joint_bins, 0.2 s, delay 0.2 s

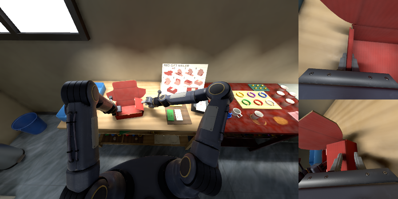R joints 25 57 33 101 13 -1 -19, 585 -54 85, 51 60 -62, 0 -71 -70, 34. L joints -18 56 -27 99 41 1 -38, 582 189 21, 47 1 -88, 1 -100 0, 9. Torso joints 511. Base. Head -9 49. Camera 49 -14 742, 65 -10 -75, -15 -99 0

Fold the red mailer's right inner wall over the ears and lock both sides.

67 123 70 123 147 133 140 79 128 128 128 128 128 128 128 0 128 128 128 128 128 128
